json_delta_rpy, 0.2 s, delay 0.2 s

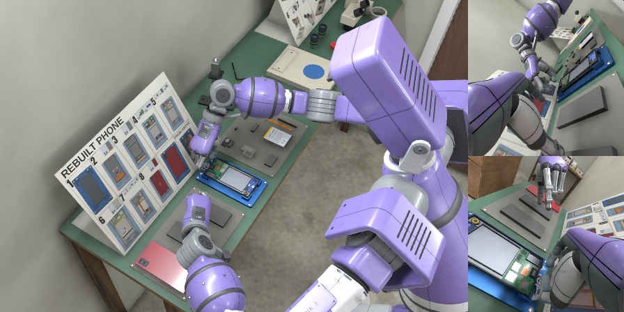R 596 25 32, 0 2 -100, 1 100 2, 6, tips 18 31 107, 18 62 108, 6 43 74, -10 40 66. L 520 194 58, 47 -27 -84, -31 84 -44, 55, tips 15 1 125, 15 -94 126, 6 -44 74, -10 -40 66. Base. Camera 87 708 1159, 32 -52 -79, -85 -53 0

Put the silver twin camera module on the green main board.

{"right": {"position": {"x": 0.9, "y": -35.9, "z": 4.3}, "grip": 0.11}}
